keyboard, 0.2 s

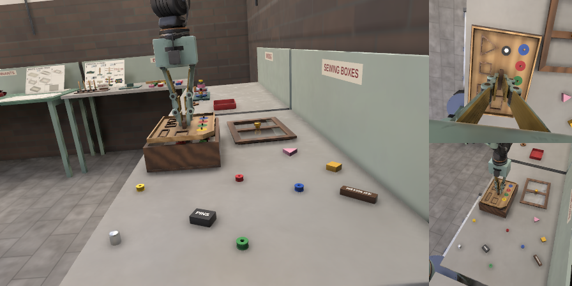R -114 210 916, 0 100 0, 100 0 -1, 11. Base. Camera 328, -3 31 95, 100 9 0

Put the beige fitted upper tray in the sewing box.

> f4 x11
